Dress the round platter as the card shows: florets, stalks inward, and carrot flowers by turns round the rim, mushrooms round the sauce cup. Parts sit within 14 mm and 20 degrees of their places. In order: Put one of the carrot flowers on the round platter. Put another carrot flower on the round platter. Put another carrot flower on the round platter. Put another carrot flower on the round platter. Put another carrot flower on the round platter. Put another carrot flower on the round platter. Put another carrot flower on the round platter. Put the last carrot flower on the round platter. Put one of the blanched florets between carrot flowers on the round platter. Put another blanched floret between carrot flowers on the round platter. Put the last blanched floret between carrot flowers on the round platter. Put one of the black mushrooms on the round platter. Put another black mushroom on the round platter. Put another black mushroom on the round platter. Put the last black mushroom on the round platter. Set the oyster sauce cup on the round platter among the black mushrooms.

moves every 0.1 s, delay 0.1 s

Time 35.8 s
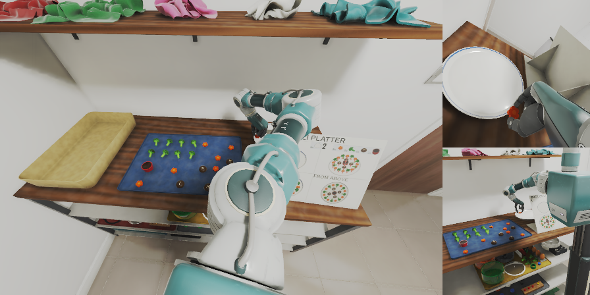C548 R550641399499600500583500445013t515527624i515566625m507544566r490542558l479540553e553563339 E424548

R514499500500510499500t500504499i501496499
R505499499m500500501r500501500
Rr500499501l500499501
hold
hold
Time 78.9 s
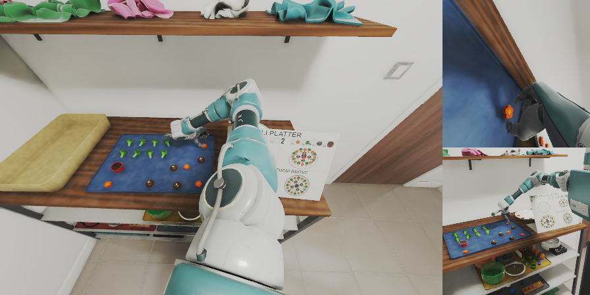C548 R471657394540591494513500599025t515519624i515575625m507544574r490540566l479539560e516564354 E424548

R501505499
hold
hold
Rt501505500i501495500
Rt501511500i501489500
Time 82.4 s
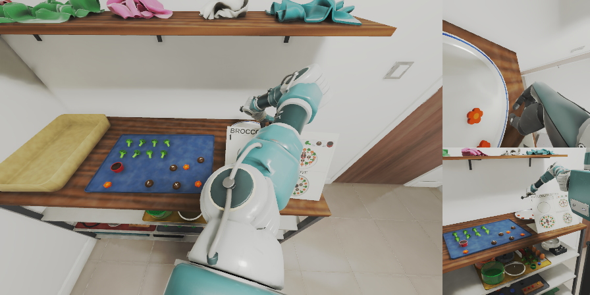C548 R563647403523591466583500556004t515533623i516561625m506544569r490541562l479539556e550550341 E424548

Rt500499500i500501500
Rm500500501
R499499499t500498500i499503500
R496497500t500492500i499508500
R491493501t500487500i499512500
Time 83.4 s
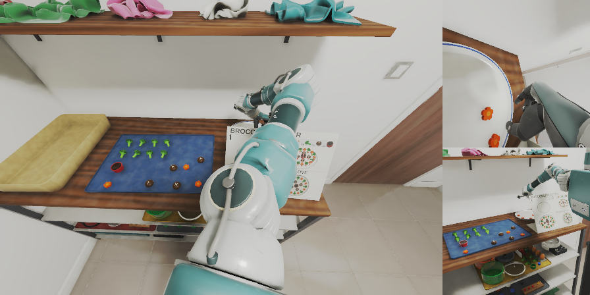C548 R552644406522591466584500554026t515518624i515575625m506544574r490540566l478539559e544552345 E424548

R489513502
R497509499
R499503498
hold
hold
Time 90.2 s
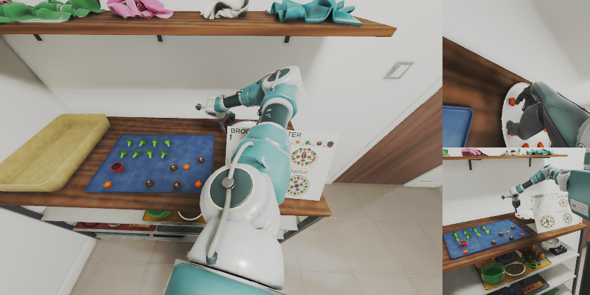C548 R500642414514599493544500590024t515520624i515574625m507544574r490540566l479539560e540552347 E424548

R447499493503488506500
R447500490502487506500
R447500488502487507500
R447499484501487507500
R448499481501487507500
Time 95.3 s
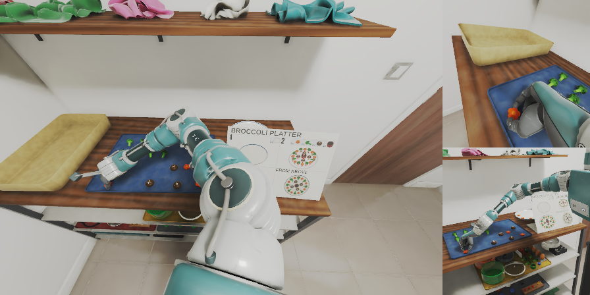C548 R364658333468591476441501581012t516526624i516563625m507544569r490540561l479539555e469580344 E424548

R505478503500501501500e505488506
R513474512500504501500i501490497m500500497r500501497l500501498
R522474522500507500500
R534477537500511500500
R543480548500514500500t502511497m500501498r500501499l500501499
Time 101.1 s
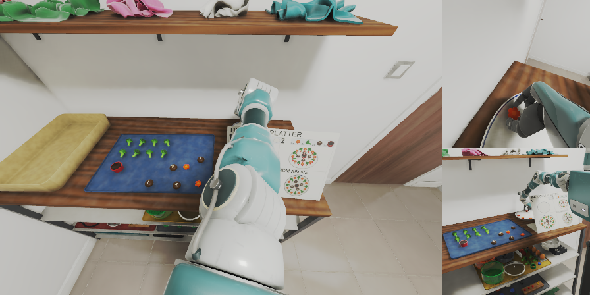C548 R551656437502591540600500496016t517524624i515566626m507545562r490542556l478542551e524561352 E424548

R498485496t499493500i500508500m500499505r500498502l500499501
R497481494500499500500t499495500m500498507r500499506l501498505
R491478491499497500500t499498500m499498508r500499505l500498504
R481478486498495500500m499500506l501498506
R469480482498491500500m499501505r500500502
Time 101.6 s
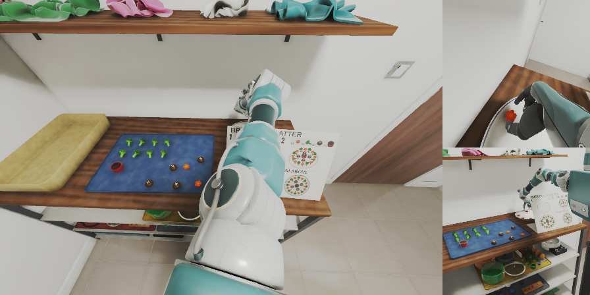C548 R549648436501592540600500498024t516519624i515574626m507543569r490540561l478540555e532554350 E424548

R458483478497488500500m500501503r500500502l501499504
R450490475497486500500r500500502
R445496473496484500500r500500502
R442499472496483499500r500500502
R442500472496483499500r500500502
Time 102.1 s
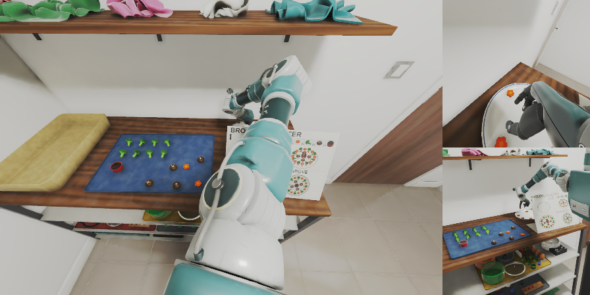C548 R523641424492594534597500523024t515519624i515575626m506544574r490540564l479539559e540546346 E424548

R442501472496484499500
R443501472496484499500
R442500472496483499500
R443500472497483498500
R442500472497484498500
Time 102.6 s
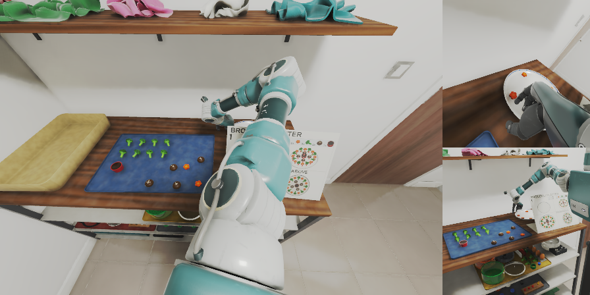C548 R493641409486596524586500551024t515519624i515575626m506544574r490540566l479539560e536548348 E424548

R442500472497484498500
R442500473497483498500
R443500472497483498500
R443499472497484497500
R443499472498484497500
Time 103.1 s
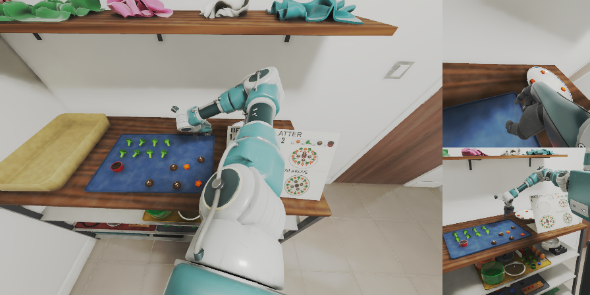C548 R463641394484598514567500574024t515519624i515575626m506544574r490540566l479539560e524557353 E424548

R442500472498483497500
R442500472498483497500e464518504
R442499472498484497500e461516502
R443498472498484497500
R443500471499483497500
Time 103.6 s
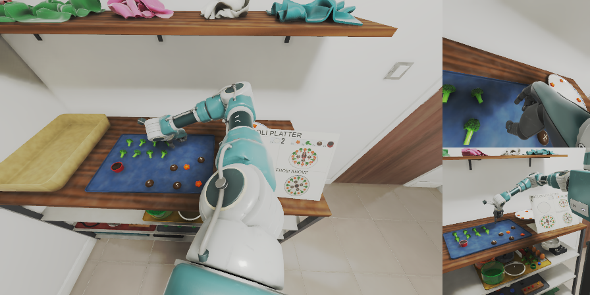C548 R435642382487599507545500589024t515519624i515575626m506544574r490540566l479539560e509566354 E424548

R443499472499483497500
R443499472499483497500
R443498472500484497500
R443499471500484497500e453508487
R443499471500484497500
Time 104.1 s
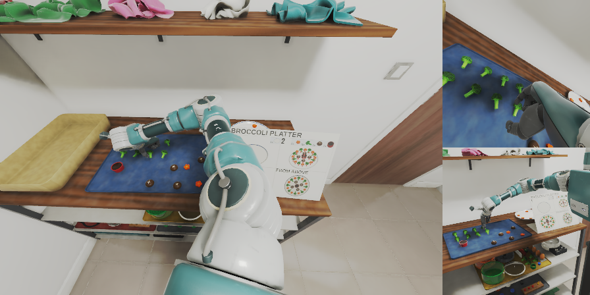C548 R406642367492600501516500599024t515519624i515575626m506544574r490540566l479539560e486574351 E424548

R444498472500484497500
R447498473501484497500
R454498477501486497500
R463499481501489498500
R476499487500493499500
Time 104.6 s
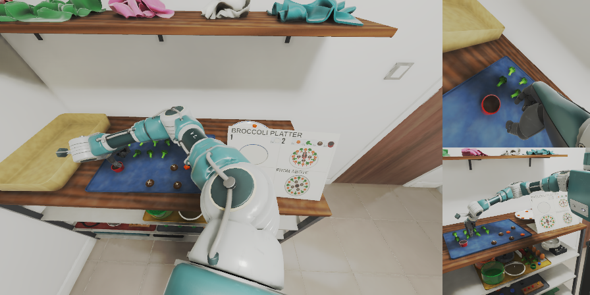C548 R376641353500600500486500599024t515519624i515575626m506544574r490540566l479539560e460578340 E424548

R486499492500496500500
R494498496
hold
hold
hold
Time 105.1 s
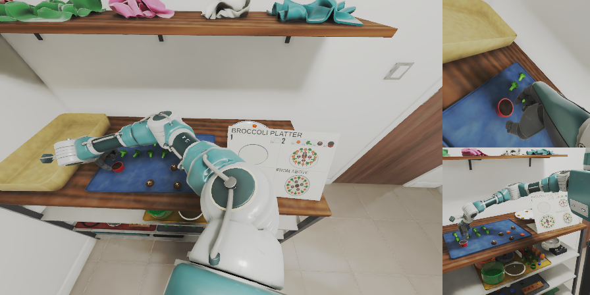C548 R370641350500600500481500598024t515519624i515575626m506544574r490540566l479539560e457578337 E424548

hold
hold
R502500500
R502500501500499500500
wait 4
B495499501
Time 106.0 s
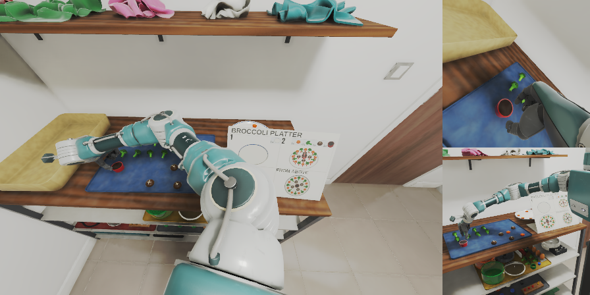C548 R370642350500600500480500598024t515519624i515575626m506544574r490540566l479539560e458578338 E424548

B487498502
B477496503
R504498499 B468494504
B459492505
B452491507
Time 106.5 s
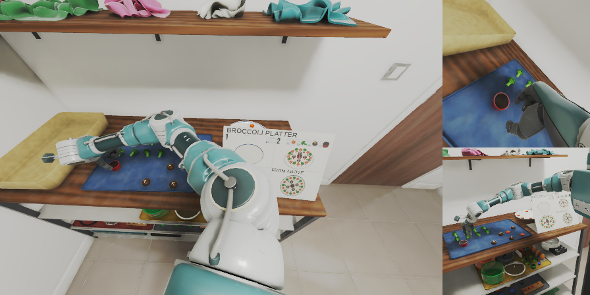C548 R371642351500600500480500598024t515519624i515575626m506544574r490540566l479539560e459578338 E424548

B446490507
B441489508
B436488509
B432487510
B430486510
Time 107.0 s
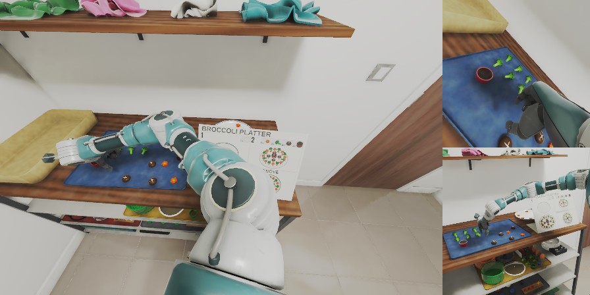C548 R371642351500600500480500598024t515519624i515575626m506544574r490540566l479539560e462578337 E424548

B429486509
B430486509
B431487509
B434487510
B437488509
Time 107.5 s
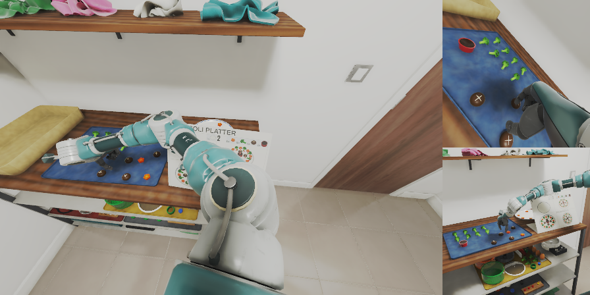C548 R370642351500600500480500598024t515519624i515575626m506544574r490540566l479539560e457578338 E424548

B442489508
B448490507
B455491506
B462493505
B471495504
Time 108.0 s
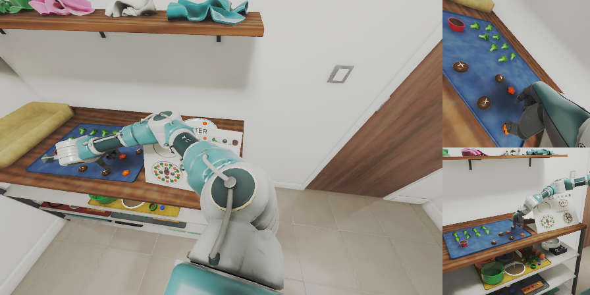C548 R370642351500600500480500598024t515519624i515575626m506544574r490540566l479539560e457578337 E424548

B480497503
B489498502
hold
hold
hold
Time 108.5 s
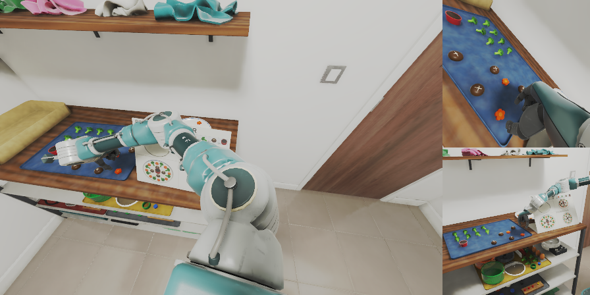C548 R369642351500600500480500598024t515519624i515575626m506544574r490540566l479539560e457578337 E424548

hold
hold
hold
hold
hold
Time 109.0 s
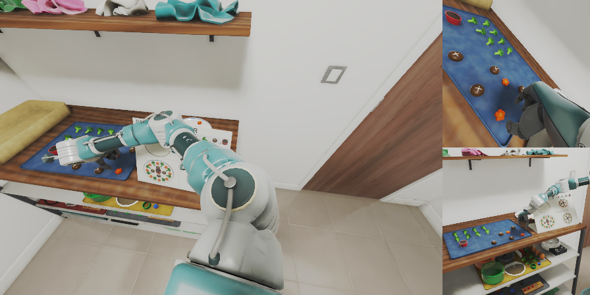C548 R370642351500600500480500598024t515519624i515575626m506544574r490540566l479539560e458578338 E424548

hold
R501500499
R500503499
R499508499501501500500
R498513498
R498518498
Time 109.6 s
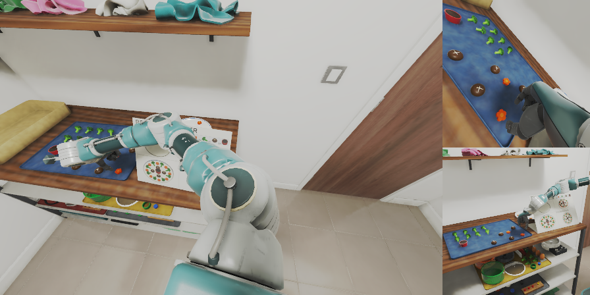C548 R370644351500600500481500598024t515519624i515575626m506544574r490540566l479539560e457579337 E424548

R498521498
R499522499
R500521499
R501516499
R501511499
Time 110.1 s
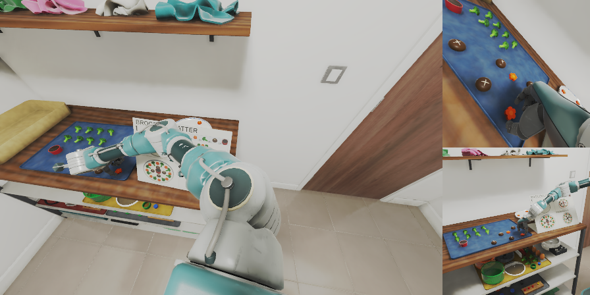C548 R369656351500600500481500598024t515519624i515575626m506544574r490540566l479539560e455584333 E424548

R501505499
hold
hold
Rt500505500i500494500
Rt500511500i500488500
Rt500503500i500497500
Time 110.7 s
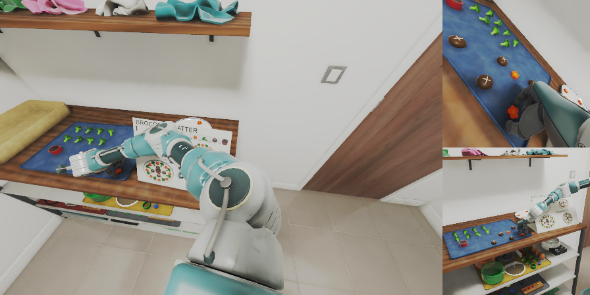C548 R369658351500600500481500598018t515523624i515570626m506544574r490540566l479539560e454586332 E424548

Rt500508498i500493498m500500498r500500498l500501498
Rt501511497i502489497m500500497r500500497l501500497
Ri501489497l501500497
Rm500500497r500500497l501501497
Rt500506499i500494499m500500497r500500497l501500497
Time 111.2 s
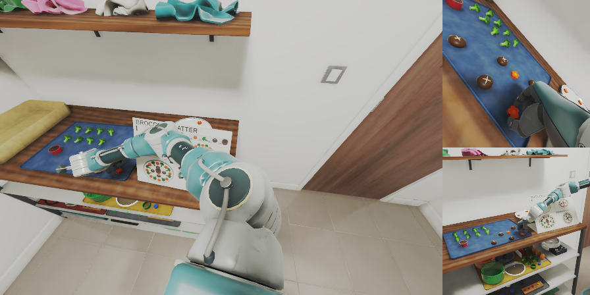C548 R369658351500600500481500598012t515527624i516566625m506544571r490540563l479539557e454586332 E424548

R501495498t500503500i500498500m500500497l500500498
R501488498m500500497r500501498l500501498
R501475499
R501462499500501500500t500505499i501495499e502483508
R501451499e502477510
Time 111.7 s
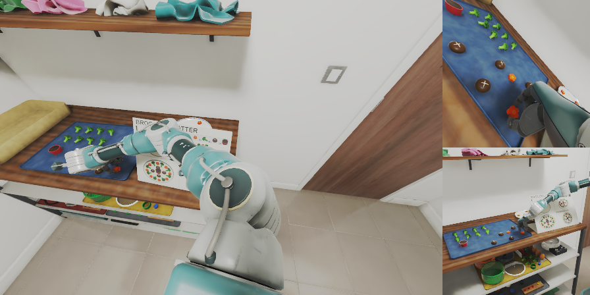C548 R369651350500600500481500598014t515526624i515567625m506544567r490541559l479540554e455584334 E424548

R500443498t500506499i501494499e501475509
R501439498t500507498i500493498r500501499e501475508
R501437498t501509498i501492498m500501499
R501441499i501491498m500501498r500501498l500501498
R501447499499500500500t501510498i502490498m500501497
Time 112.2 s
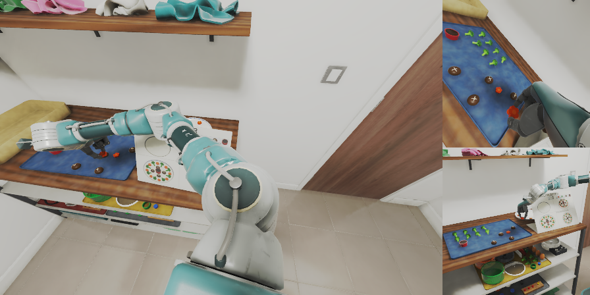C548 R369621350500600501481499598013t515527624i515566625m506544566r490542559l479541553e457571339 E424548

R503458502t501511497i501489497r499501498
R507470508t501508498i501492498
R516483523t500505499i500496499e513492510
R527493542m500499502r500500501l500499501e526495517
R542499564r500499502l500499502e541497523
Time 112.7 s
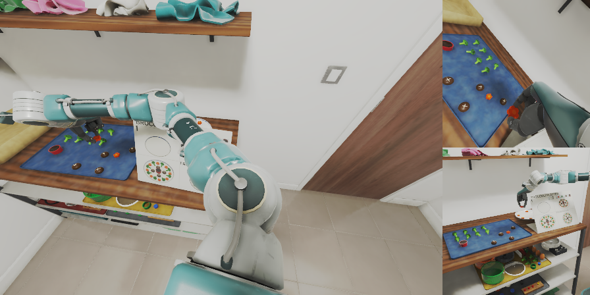C548 R375604361500600500481500598013t515527624i515566625m506545564r490543557l478541552e464563344 E424548

R555500582t500505499m500499503e552496525
R563499592500501500500e554497521
R566499593t501506499i501493498e550498515
R566499587t501507499i501492498m500501499e542498510
R565498579t501509498i501491498m500501498r500501499l501501499e534496507
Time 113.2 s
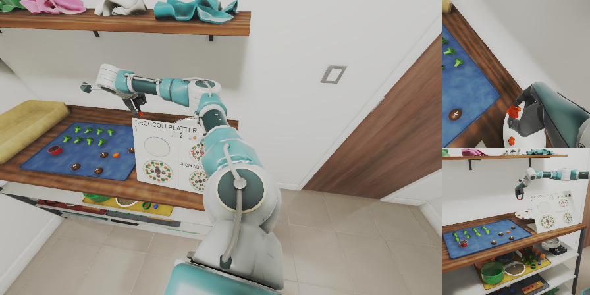C548 R402604402500600499482501598013t515527624i515566625m506544566r490542559l478541553e485561352 E424548

R564498567t500510498i501491498r500501498l500501498
R562499556501501500500t500511497i501490497m500500498
R560499543t501511497i502489497r500501498
R558499531
R556499518
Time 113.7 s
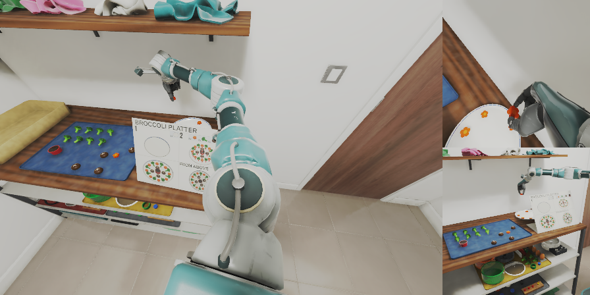C548 R437604435500600500483500598012t515528624i516566625m507545563r490543556l478542551e505559355 E424548

R554499507501501501500t501507498i501493498
R552499497t500504499i500496499r500500501
R551499488500501500500m500500502r500499502l501499501
R546500484l501499502
R539500482i500495499m500500503r500499502
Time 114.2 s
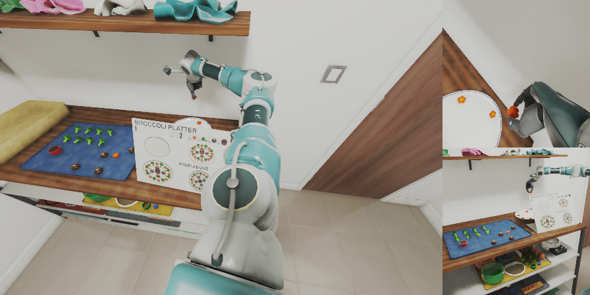C548 R463604434500600501484499599013t515527624i515566625m507544565r490542558l478541552e529554351 E424548

R529502484t501507499i501493499m500500501r500500501e527494491
R520504488499500500500t501505499i501495499e518498493
R511512493m500500501
R505522497i500495499
R501534498t500505499
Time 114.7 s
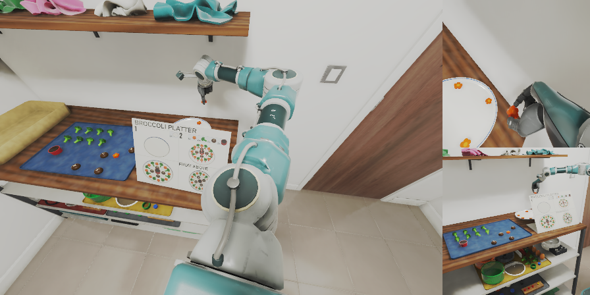C548 R473609429500600500484500599013t516527624i516566625m507544566r490542559l478541553e538552348 E424548

R500542499
R500548499
R501552499i501494499
R501553498t500507499i501493498
R500552498t500508498i501491498m500500499r500500499l500500499
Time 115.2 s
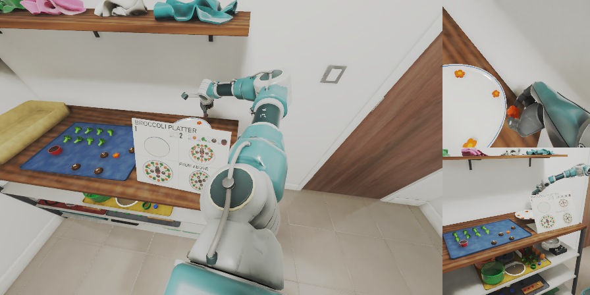C548 R473636429500600500484500599013t515527624i515567625m507544567r490542559l478541553e532554350 E424548

R500548498t501509498i501491498m500500498r500500498l500501499
R500543499501500500500t501510497i501490497m500500497r500501498l500501498
R500533499t501511497i502489497r500501498
R500522498m500501498
R501512498t501509498i501491498
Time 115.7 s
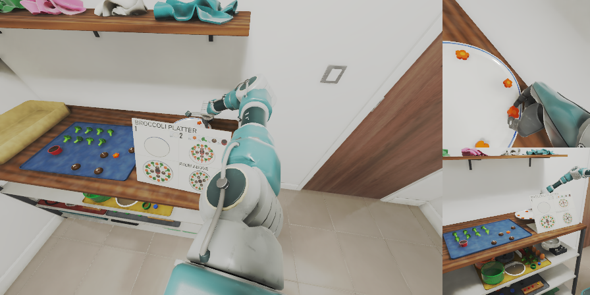C548 R473656429500600500484500599012t515528624i516566625m507544563r490543556l478542551e523560353 E424548

Rt500505499i500495499
Ri500496499m500500501r500499501l501500501
R501501498t501506499i501494499m500499502
Rt501508498i501493498
Rt500504499i500496499m499500500
Rt499500500i499500500m500501499r500501499l500500499
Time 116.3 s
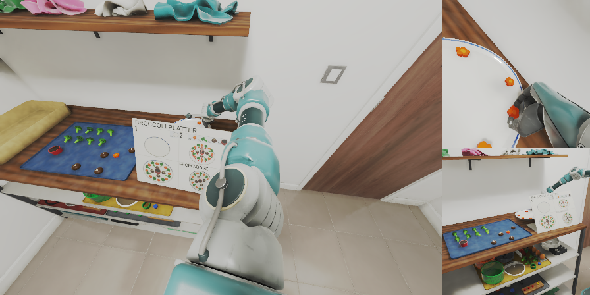C548 R473657430500600500484500599012t515528624i515566625m506544564r490542557l479541552e522561353 E424548

R501500498t500499500i500501500
R501499498t500498500i500502500
R501497498t500498500i500502500
R501492498t500497500i500503500
R501485497t500494500i500506500m500499504r500498503l500500502
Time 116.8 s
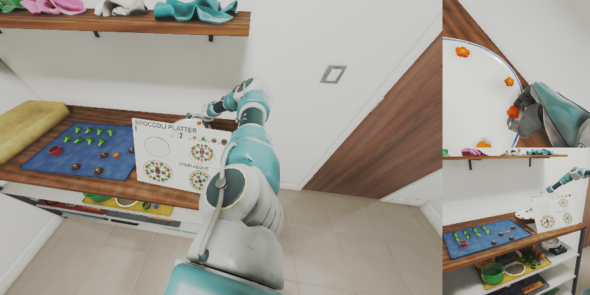C548 R473657429500600500484500599017t515525624i515569625m507545564r490543556l478541551e522560353 E424548

R501478497m500498507r500499504l500499503
R501475497m500498508l501498506
R500474497m500500506r500499506
R500478498l500500503
R501483498m500500502r500498503l500500502
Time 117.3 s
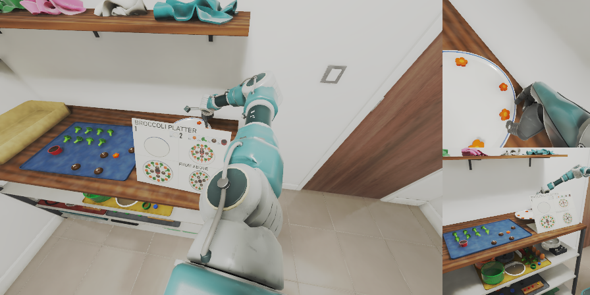C548 R473644429500600500484500599024t515519624i515574625m507544573r490541564l479540557e528556351 E424548

R500489498r500500502l500500502
hold
hold
hold
B502500500
B506501499
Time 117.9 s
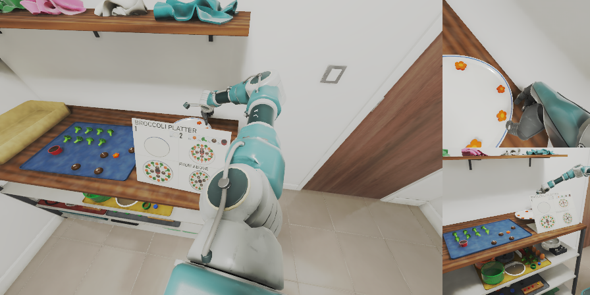C548 R473642429500600500484500599024t515519624i515574625m507543574r491541566l479540559e530555351 E424548

B513502498
B520504497
B527505496
B532506495
B538507495
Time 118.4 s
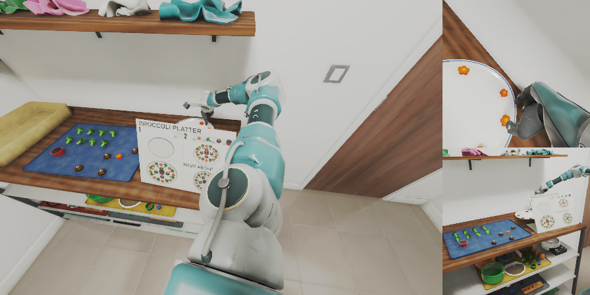C548 R472642429500600500484500599024t515519624i515574625m507543574r491541566l479540559e529555351 E424548

B543508494
B548509493
B552509492
B556510492
B559510492
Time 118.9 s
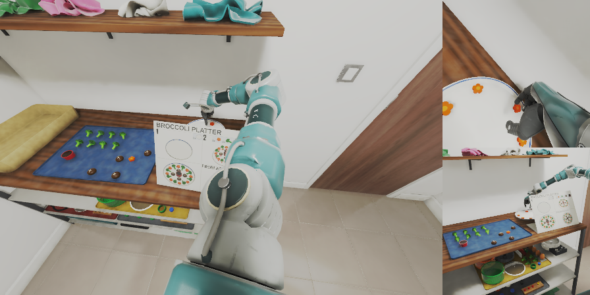C548 R472642429500600500484500599024t515519624i515574625m507543574r491541566l479540559e527555351 E424548

B561511492
B562511491
B563511491
B563511491
B562511491
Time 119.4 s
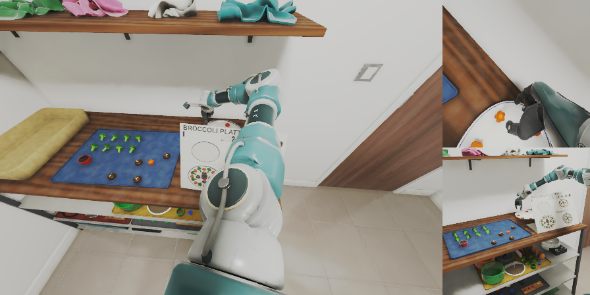C548 R473642429500600500484500599024t515519624i515574625m507543574r491541566l479540559e530555351 E424548

B560511491
B557510491
B554510492
B551509493
B547508493
